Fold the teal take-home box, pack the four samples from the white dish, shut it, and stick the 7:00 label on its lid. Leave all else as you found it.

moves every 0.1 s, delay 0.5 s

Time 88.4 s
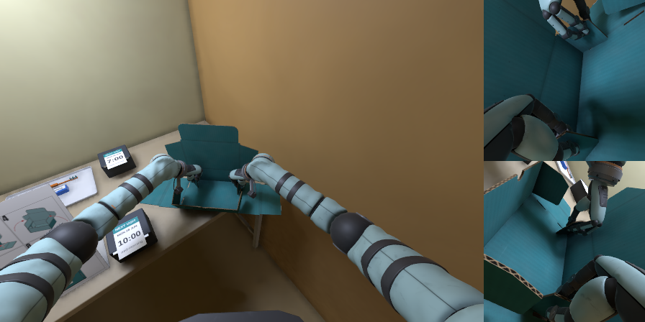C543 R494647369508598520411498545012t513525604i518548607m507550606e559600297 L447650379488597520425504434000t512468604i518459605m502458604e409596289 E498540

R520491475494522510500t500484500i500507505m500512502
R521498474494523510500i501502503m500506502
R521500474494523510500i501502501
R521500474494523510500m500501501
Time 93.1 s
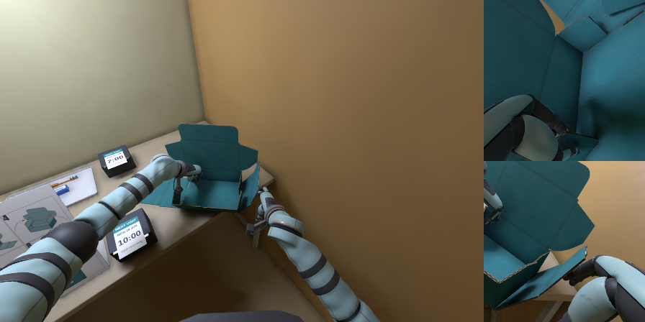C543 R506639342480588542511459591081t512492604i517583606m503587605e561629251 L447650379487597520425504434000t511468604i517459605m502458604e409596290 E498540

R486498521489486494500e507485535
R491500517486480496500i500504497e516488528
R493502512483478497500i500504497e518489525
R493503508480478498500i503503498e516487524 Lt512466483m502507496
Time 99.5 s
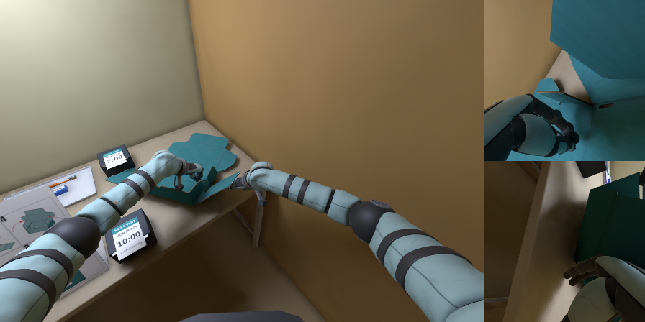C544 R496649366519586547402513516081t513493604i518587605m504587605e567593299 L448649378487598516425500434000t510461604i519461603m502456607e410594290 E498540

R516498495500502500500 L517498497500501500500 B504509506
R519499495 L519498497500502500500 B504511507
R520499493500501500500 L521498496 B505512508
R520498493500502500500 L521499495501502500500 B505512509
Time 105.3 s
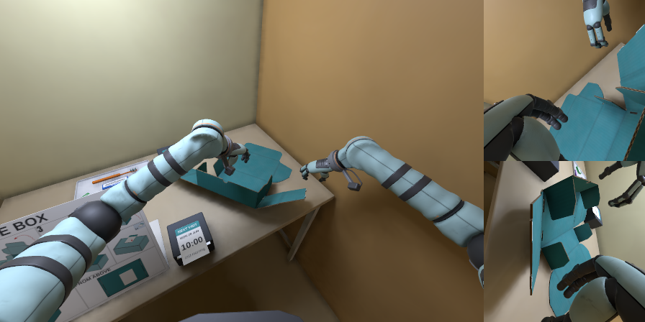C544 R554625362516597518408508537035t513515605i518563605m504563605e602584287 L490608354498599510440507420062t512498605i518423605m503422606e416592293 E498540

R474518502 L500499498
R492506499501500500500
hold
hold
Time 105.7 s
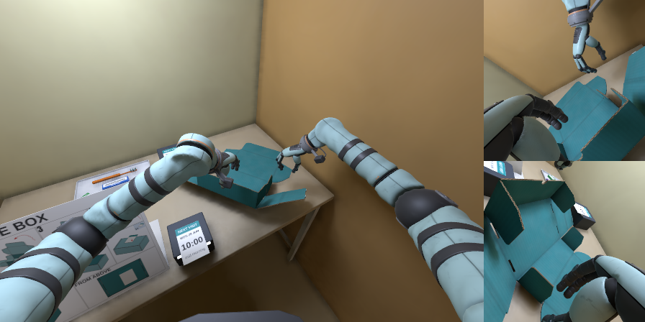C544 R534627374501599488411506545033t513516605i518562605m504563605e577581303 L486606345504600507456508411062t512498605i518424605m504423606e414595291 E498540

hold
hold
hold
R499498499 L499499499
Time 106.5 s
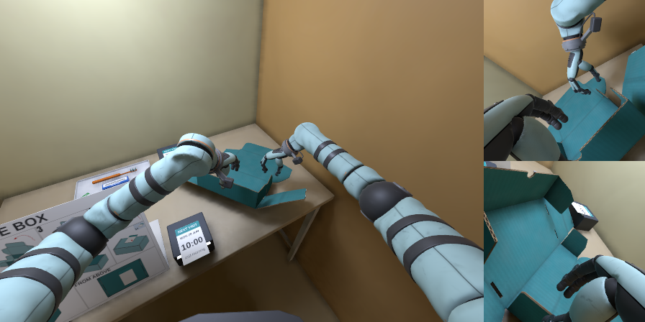C544 R525634375499599485411506546034t513516605i518562605m504563605e570582304 L486606344503600507456507411062t512498605i518424605m504423606e414595291 E498540

R500522498
R499525498t500506500i500495500m500495500
R499522498t500505500i500495500m500495500
R500513498t500505500i500495500m500495500
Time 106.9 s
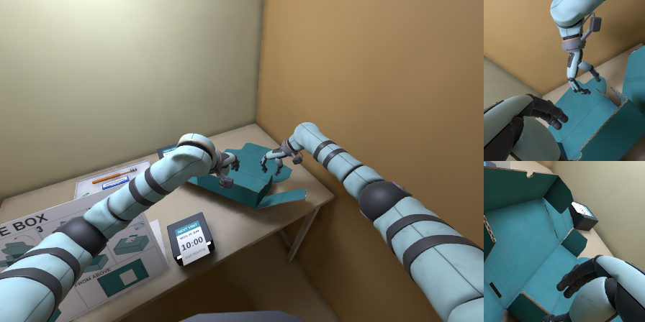C544 R525634375499599485411506546034t513516605i518562605m504563605e570582304 L486607344503600507456507411062t512498605i518424605m504423606e413595291 E498540

Rt500505500i500495500m500495500
Rt500505500i500495500m500495500
Rt500505500i500495500m500495500
Rt500505500i500494500m500495500
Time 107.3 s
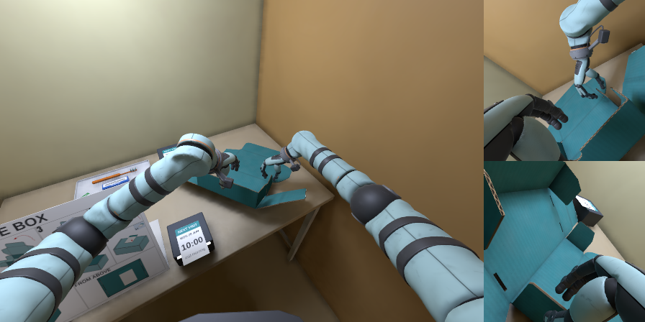C544 R524645375499599485411506546021t513523605i518556605m504557605e564585304 L486607344503600507456507411062t512498605i518424605m504423606e414595291 E498540

Rt500506500i500494500m500495500
Rt500506500i500494500m500495500
Rt500506500i500495500m500494500
R500497498t500508497i499495498m500498499
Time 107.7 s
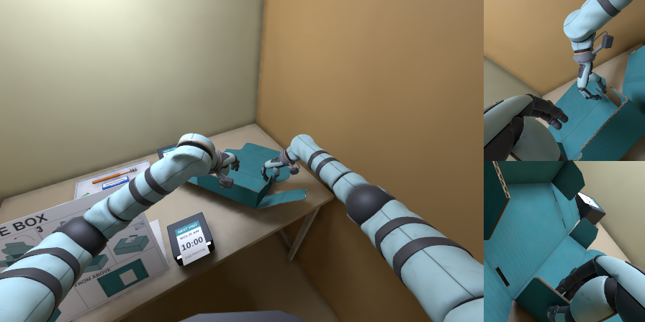C544 R524646375499599485411506546009t513529605i518550606m504551605e564585304 L486607344503600507456507411062t512498605i518424605m504423606e413595291 E498540

R500497497501500500500t502521490i498487493m500495496
R502496496505498498500t504532481i498481488m500491493
R505495494509497496500t505533480i499479487m501490494
R506495493511496496500t506532481i499477487m501489494
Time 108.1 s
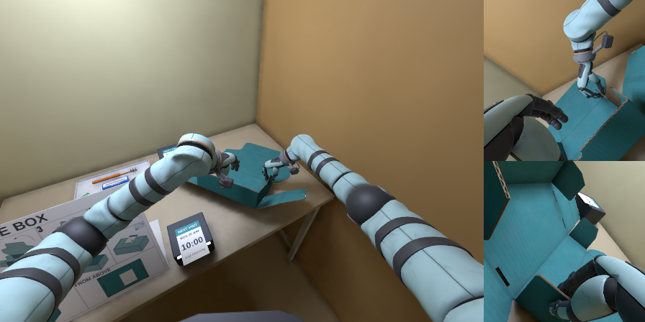C544 R524646375499599485411506546000t513533606i518545606m504546606e564585304 L486607344503600507456507411062t512498605i518424605m504423606e414595291 E498540

R507495493511496496500
R507495493511496496500
R507495493511495496500t505532481
R508496493511494496500
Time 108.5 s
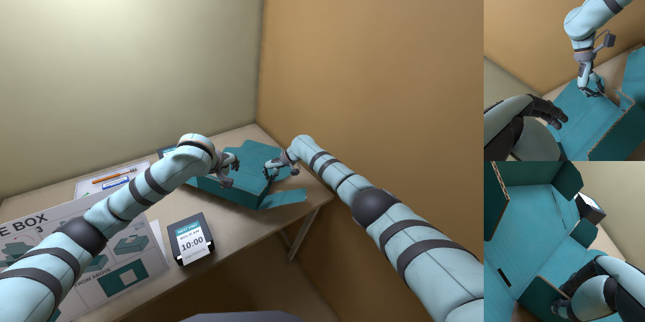C544 R526645374502600493410505544000t512535604i517544605m503545605e570588301 L486607344503600507456507411062t512498605i518424605m504423606e414595290 E498540

R510496493511494496500 L502500500
R512496494510494497500 L513510505499498501500
R514497495510493497500 L525520510498497501500
R517498496509492498500 L531524513498496501500
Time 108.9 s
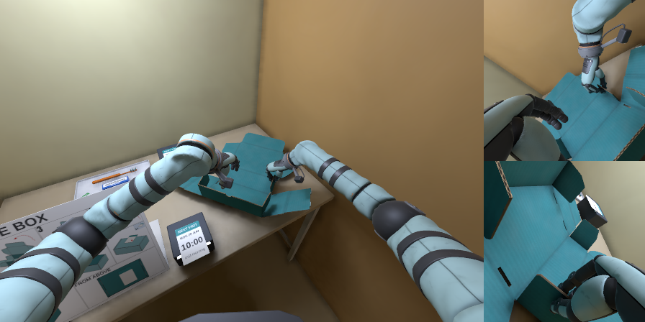C544 R529643372509599510408504539000t513535604i518544605m501545604e580591296 L486607344503600507456507411062t512498605i518424605m504423606e413595291 E498540

R519498498507491499500 L532525513498496501500
R521498500505491499500 L531525513498496500500
R519498501503491499500 L528523512499497500500
R511498501501494500500 L516514507500498500500
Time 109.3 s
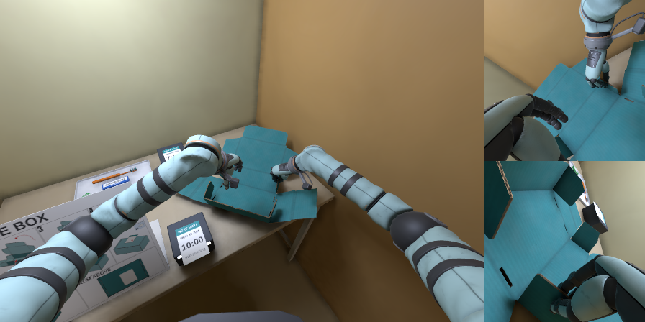C544 R534642371512595528405503530000t513535604i518544605m501544604e588593291 L492611347502600505458505409062t512498605i518424605m504423606e420596292 E498540

R503498499500498500500
L499499499
hold
hold
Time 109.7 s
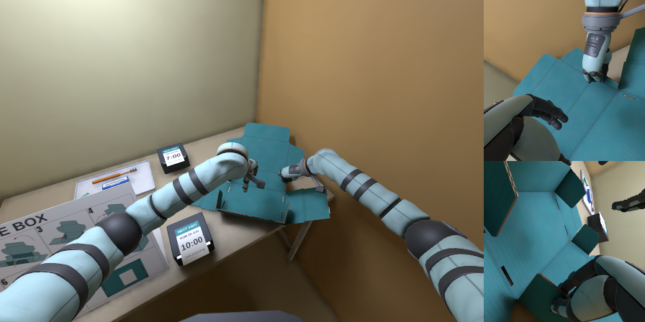C544 R543642371509593537401502517000t513535604i518544605m501544604e592593288 L505623353501600501463501407062t512498605i518424605m504423606e433596294 E498540

Rt504532481m503490495
L499510500500501500500
L497531502500503500500
L495546503500504500500
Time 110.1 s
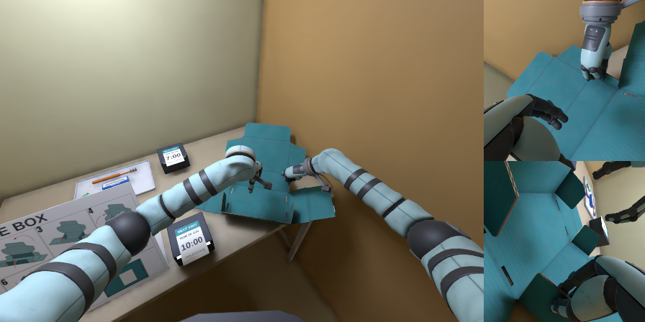C544 R544642371508593537401502515000t513535604i518544605m501544604e593593288 L507624354501600501464502407062t512498605i518424605m504423606e435596294 E498540

Rt503532481m499491495 L495550504501504500500
L496547503501504500500
R499498499 L496544502500504500500
R498499496501502499500 L497536501
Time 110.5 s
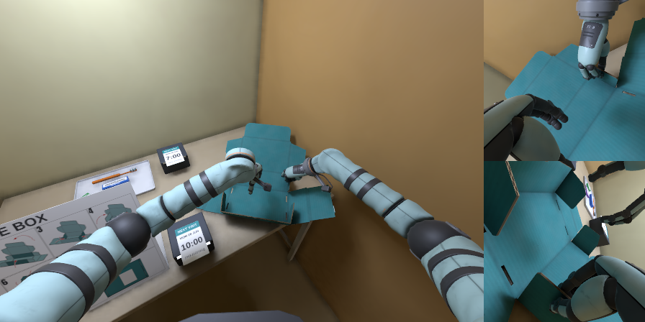C544 R544642371508593537401502515000t513535604i518544605m505544605e592593288 L506631355501600501462501408062t512498605i518424605m504423606e434598293 E498540

R496500491502507499500 L498525500
R494502487503510498500 L499515499
R493504486503509497500 Lt501498500m500498500
R493507489502509497500
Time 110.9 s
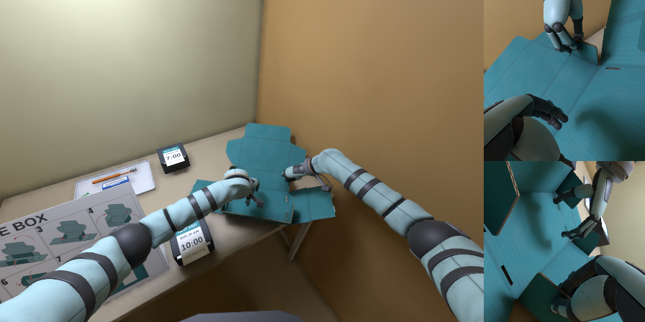C544 R544642371508593537401502515000t513535604i518544605m503544605e593593288 L505653356500600501456501410062t512498605i518424605m504423606e436602289 E498540

R492509491501511498500 L497514499501500499500t502498500
R492510492499513499500 Li499500500m501499501
R493511494497515500500
R494511497496516501500 Lt503498501
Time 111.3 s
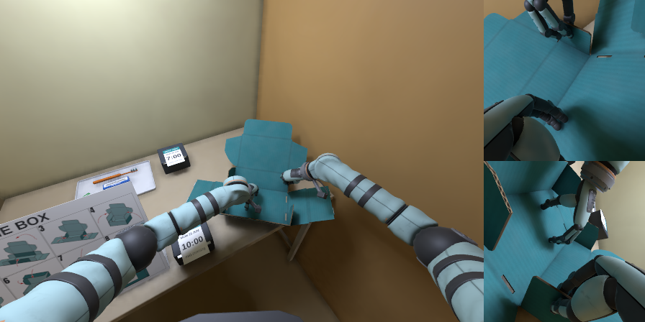C543 R542643368515590540404504527000t512535604i518544605m502545604e595595286 L505657359500600501456501410062t511499604i518424605m503423605e439602291 E498540

R494511499495516503500i497476486m502489495 Lm502500502
R495510501495515505500
R497509502496515506500
R497509502496515506500t506531482m500490496 Lt503498501
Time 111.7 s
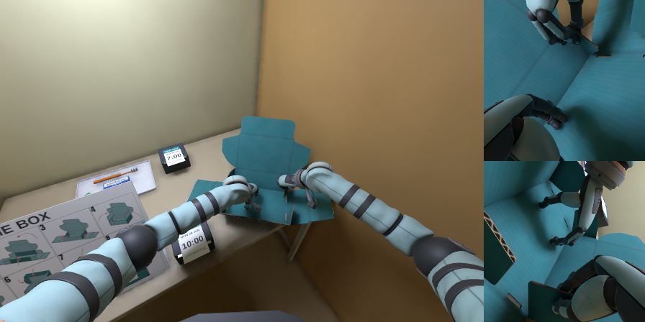C543 R539645365524590537411506545000t511535604i518544605m502545604e594600283 L505657359501600501456501410063t512498604i518423605m503423604e439602291 E498540

R497509503496515507500
R497511503496514507500
R496515501497512508500 Lm502501501
R497514501498509507500
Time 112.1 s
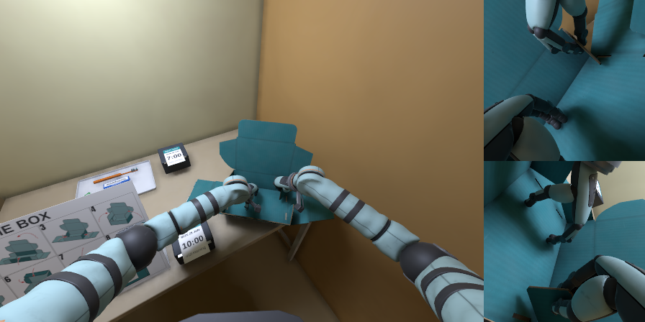C543 R536647364526593527424503564000t511535604i518544605m504545604e589604282 L505657359501600501456501410062t512498604i517424605m503423605e439602291 E498540

R499511501t507532481i498478488m503490495 Lt503498501
R500511501498501501500
Lm501501501
R499510501 Lt504498501
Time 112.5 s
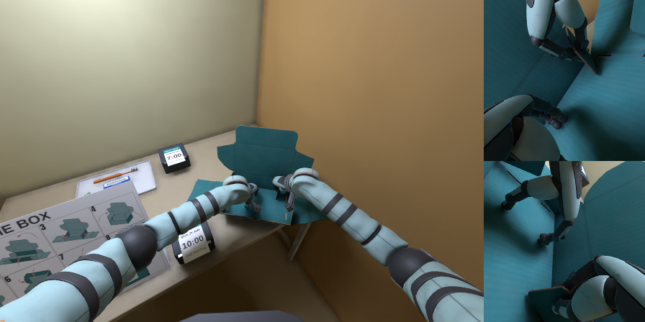C543 R534650364520596518439497579000t511535604i518544605m501544604e585609281 L505657359501600501456501410062t512498604i517424605m503423605e439603291 E498540

hold
hold
R498510501 Lt505498500m500501501
R496510502 L495514500 B499499499
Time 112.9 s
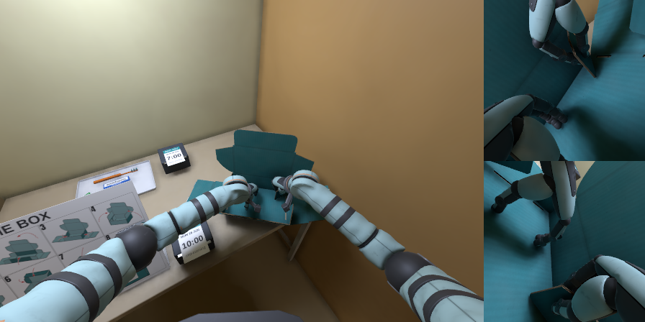C543 R533650364518597518442496581000t510535604i517544605m506545605e584609280 L505657359500600501456501410062t512498605i517424605m504423605e438602292 E498540

R493510502498499500500 L491514501 B499497497
R490510502 L488514501e491503497 B499495496
R487510504498498500500 L486514502500498500500e490503497 B498493495
R484510505 L483514503m499502501e489505496 B497491494
R482510505499498500500 L481514503500498500500e487506495 B497490493
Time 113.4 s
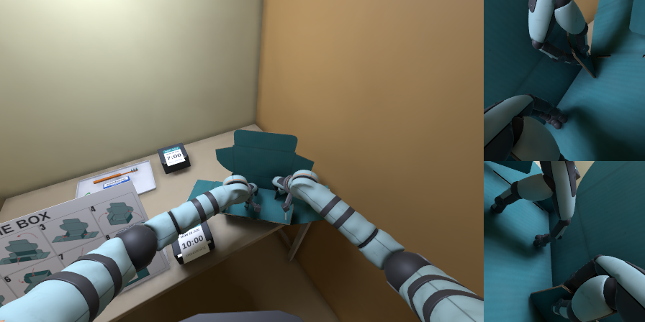C543 R533650364518597517442496581000t510535604i517544605m506545605e583609281 L505657359501600501455501411062t512498604i517424605m504423605e438603291 E498540

R479510505499497500500 L479514503500497500500t505498501e486506494 B496489492
R477510506 L476514503e485505493 B496488491
R475510506498498500500 L474514503500497500500e484505493 B496487490
R474510506498497500500 L473514503500497499500e483505493 B496486489
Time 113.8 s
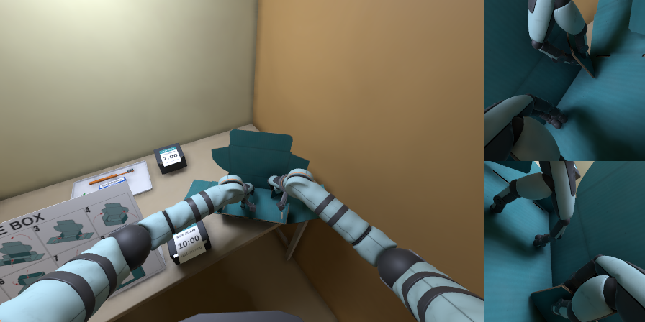C543 R528650365517597517441496581000t510535604i517544605m506545605e580609283 L500657360501600501456501410062t512498604i517424605m504423605e434602292 E498540

R473510506498497500500 L472514503500497499500e482505492 B495486489
R473510506498497500500 L472514503501496500500e483504492 B495486489
R472510506499497500500 L471514502t506497501m499501501e483504492 B495485489
R471510505499497500500 L470514502500497500500 B495485489
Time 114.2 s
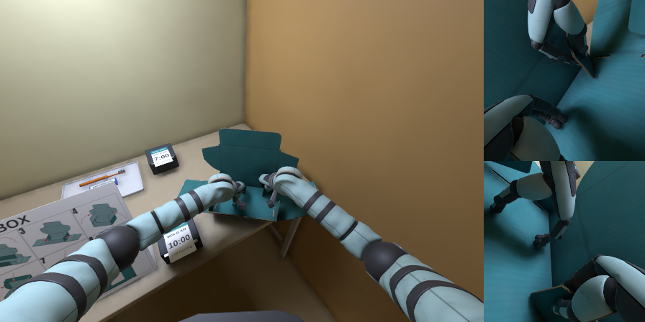C543 R518650368517597518439496579000t510535604i517544605m506545605e572609287 L490657361500600501459501409062t512498604i517424605m504423605e427602291 E498540

R472510505498497500500 L471514502500496500500t506497501 B495485489
R472510505498497500500 L471514502 B495485489
R473510505 L472514501500497499500 B495486489
R475510504499498500500 L474514501500497499500 B496487490
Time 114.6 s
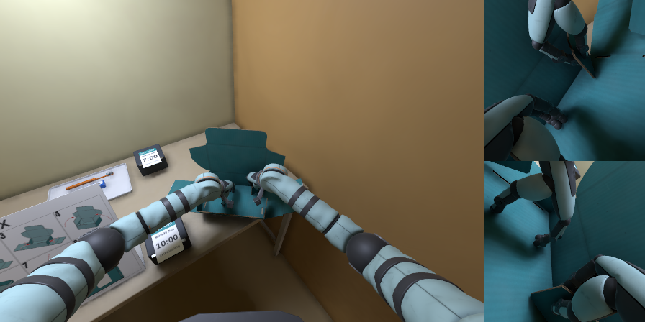C543 R507650370516597519436496577000t510535604i517544605m506545605e563607291 L479657363500600502462502408062t512498605i517424605m504423605e419602289 E498540

R477510503499497500500 L476514501501497500500 B496488491
R479510503 L478514500501497500500 B496489492
R481510503498498499500 L480514500t507496500 B497490492
R483510502 L483515500500497499500m499501500 B497491493
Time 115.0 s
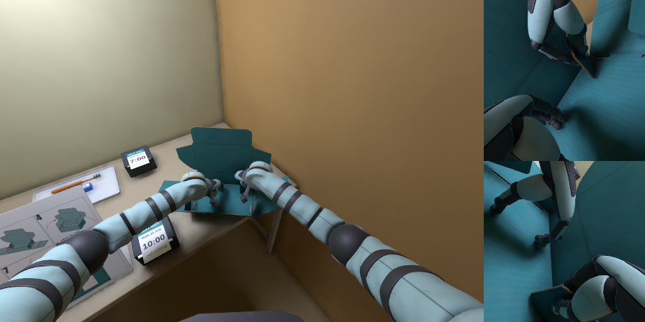C543 R495650372515597519434496575000t510535604i517544605m506545605e553604294 L467657364500600501465501406062t512498605i517424605m503423605e411601287 E498540

R487510502499499500500 L485514500 B498493495
R490510502499499500500 L489514499 B498495496
R493510502 L492514499 B499497497
R496510501 L495514499m500501501
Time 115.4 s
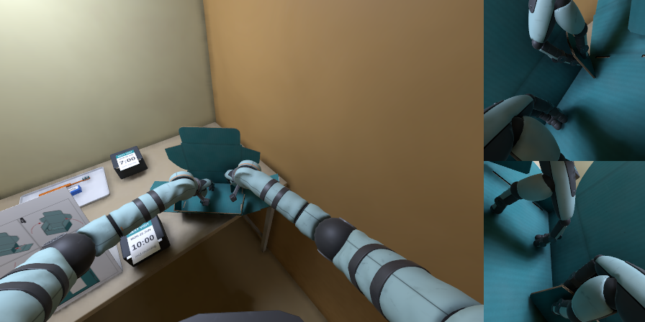C543 R486650373515597519431496573000t510535604i517544605m506545605e545601297 L459657365500600501467501406062t512498605i517424605m503424605e406600286 E498540

R498510501498499500500 L497514499t508496500
hold
Lt508496501
hold
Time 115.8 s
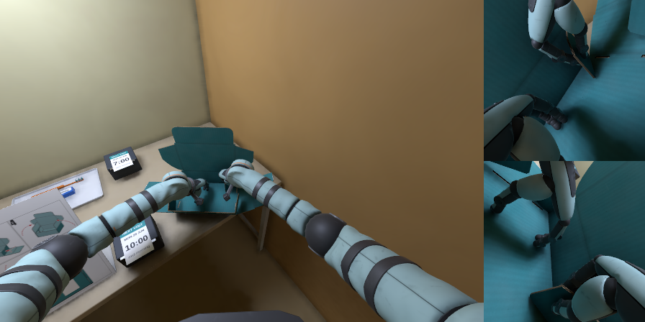C543 R482650374515597520431496572000t510535604i517544605m506545605e541599297 L454657365500600501468501405062t512498604i517424605m503423605e404600285 E498540

Lt508496501
hold
hold
R499501502500500500500 L499501502500500500500e503505497
Lt508495501e509514492
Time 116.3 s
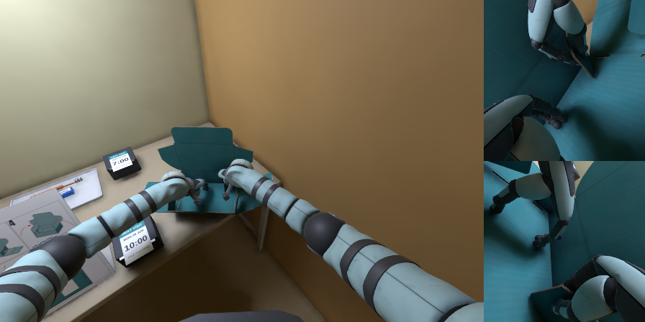C543 R481650374514597520430496572000t510535604i517544605m506545605e541598297 L454657365501600501468501405062t512498604i517424605m504423605e404600285 E498540

Lt502498500m499502501e515522487
Lt497500500m499499501e518523486
Lt495500500e521521487
L500502499t494501500e517515491
Lt495501500m500499500e509507496
Lt495501500
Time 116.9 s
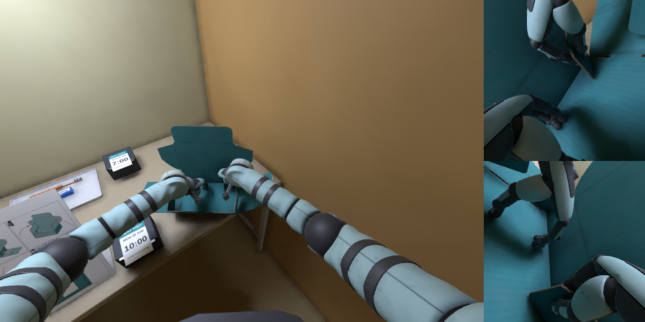C544 R481650373514597520431495572000t512535604i517545605m506545605e542599296 L455657364501600501468501405060t519497605i517424605m504425605e407605280 E498540

hold
Lt495501499m501498500
Rt505532481i498477487 L499501499i500502500m501501500
L499486499t498495500i500508500m501507500
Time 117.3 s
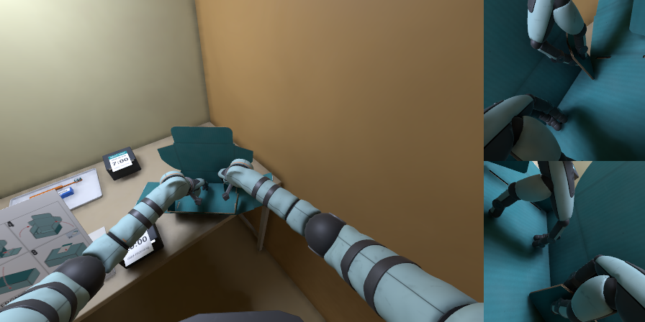C543 R481650373514597520431495572000t511535604i517544605m507545605e542599296 L455657364501600501468502405060t516497605i517424605m503425606e413611276 E498540

L499464500t500489500i500513500m500512500
L497450502500503499500t502487500i500513500m500512500
L493448503501506499500t501489500i500505500m500505500
L484462506502513499500t501497500i500504500m500505500
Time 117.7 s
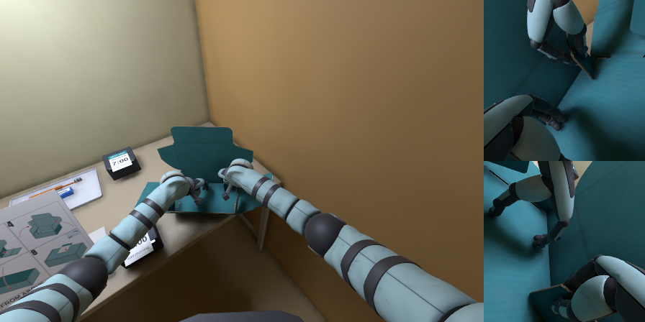C543 R482650373514597520431495572000t511535604i517544605m506545605e542599296 L455657364501600501469501405061t512497604i517424605m503424605e413611276 E498540

L473482510503522497500t500497500
L467495513504526496500t500494499i500505499m500503499
L465500515504527496500t500501500i501500500m500501500
L466503515504527496500t500497500i500502500m500502500
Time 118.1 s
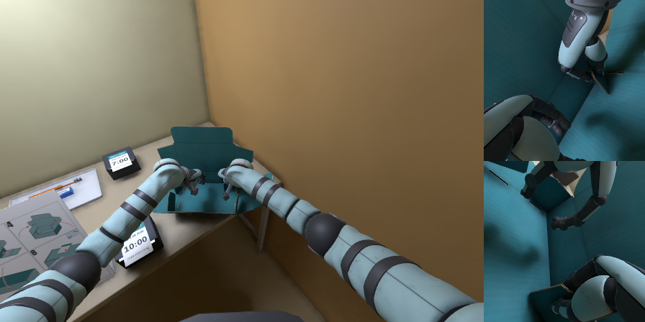C543 R482650373514597520431495572000t511535604i518544606m507545605e542599295 L453639365501600502464502407036t513485604i517437605m503436605e409606278 E498540

L467503514505526497500t500501500i500499500m500500501
L478501508504519498500
R501503499 L492500502502508499500i500499500m500499500
hold
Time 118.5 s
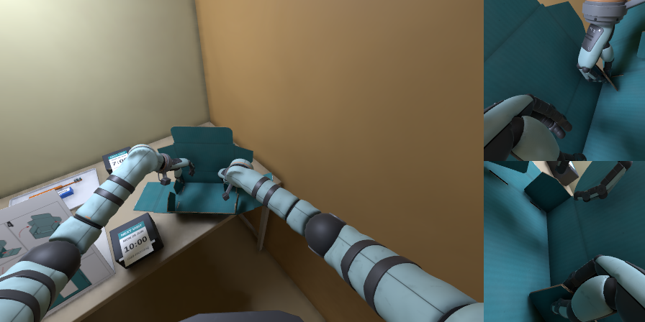C543 R482650373514597520431495572000t511535604i518544606m507545605e542599296 L440635370508600505433509426029t513481604i517441605m503439605e402599282 E498540

hold
hold
hold
L501499500
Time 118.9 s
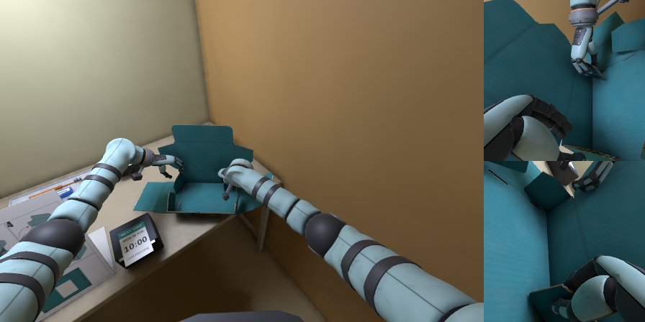C544 R482650373514597520431495572000t511535604i518544606m507545605e542599295 L430636374514599508417516447030t513482604i517440605m503440606e404592288 E498540

L502500500
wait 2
R501505499 L499511494m500501499
R501506499 L497523490t500496501i500504501m500505500
R501506499 L498526493t500496500
